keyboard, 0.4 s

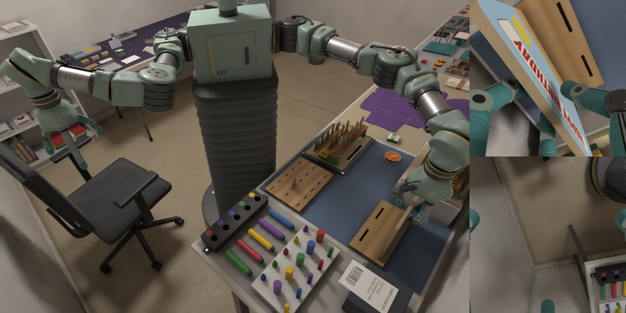R -488 473 578, 0 100 0, 100 0 3, 142, tips 0 -82 147, 71 41 147, -71 41 147. L 411 629 421, -2 100 3, -71 -3 70, 32, tips 0 24 146, 21 -12 147, -20 -11 147. Base. Camera 781, -6 68 73, 100 9 0

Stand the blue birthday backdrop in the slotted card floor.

L> a2 f1 w1 x17 thumb 0 -6 0 index -6 4 0 middle 6 3 0
